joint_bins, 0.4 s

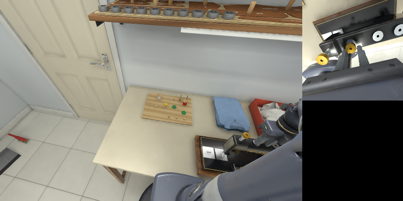R joints 43 12 101 0 67 -45, 314 -233 275, 0 0 -100, 4 -100 0, 26. Torso joints 542. Base. Camera 17 169 766, 66 13 -74, 20 -98 0

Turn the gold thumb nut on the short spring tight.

117 134 121 128 129 139 59 128 128 128 128
